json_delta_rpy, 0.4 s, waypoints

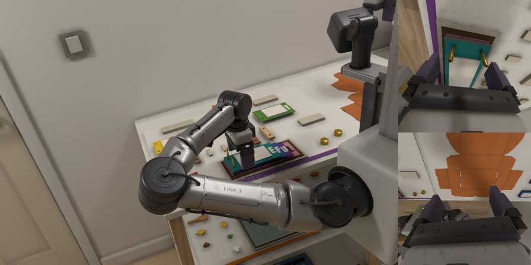R 402 -372 273, 0 0 -100, 0 -100 0, 94. L 349 254 52, 0 0 -100, 98 -20 0, 94. Base. Camera -381 684 684, 78 -33 -53, -48 -86 -16

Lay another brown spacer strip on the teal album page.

{"right": {"position": {"x": 0.1, "y": 0.0, "z": -0.1}}, "left": {"position": {"x": 33.7, "y": 23.1, "z": 40.9}, "rotation": {"roll": 0.1, "pitch": 0.2, "yaw": 0.4}}, "base": {"forward": 0.1, "left": 0.4, "turn_left": 0.0}}
